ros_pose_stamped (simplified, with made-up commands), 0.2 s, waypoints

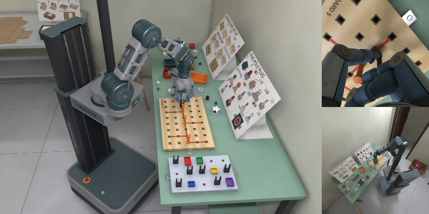R 334 296 68, 1 -1 -100, 76 65 0, 19, tips 0 -18 157, -15 0 129, 0 20 158, 23 0 97. Base. Camera 934 -705 1042, -45 60 -66, 80 60 1
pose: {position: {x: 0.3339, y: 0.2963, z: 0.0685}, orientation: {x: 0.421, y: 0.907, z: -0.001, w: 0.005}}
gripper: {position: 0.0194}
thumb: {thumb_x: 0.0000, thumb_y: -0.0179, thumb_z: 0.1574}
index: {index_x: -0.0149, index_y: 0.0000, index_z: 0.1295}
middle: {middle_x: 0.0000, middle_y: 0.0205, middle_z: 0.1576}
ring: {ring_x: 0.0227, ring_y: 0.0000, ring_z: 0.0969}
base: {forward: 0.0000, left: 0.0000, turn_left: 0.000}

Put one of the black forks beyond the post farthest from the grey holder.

pose: {position: {x: 0.3339, y: 0.2963, z: 0.0679}, orientation: {x: 0.421, y: 0.907, z: -0.001, w: 0.005}}
gripper: {position: 0.0253}
thumb: {thumb_x: 0.0000, thumb_y: -0.0269, thumb_z: 0.1554}
index: {index_x: -0.0172, index_y: 0.0000, index_z: 0.1270}
middle: {middle_x: 0.0000, middle_y: 0.0265, middle_z: 0.1566}
ring: {ring_x: 0.0234, ring_y: 0.0000, ring_z: 0.0990}
base: {forward: 0.0001, left: 0.0000, turn_left: 0.000}
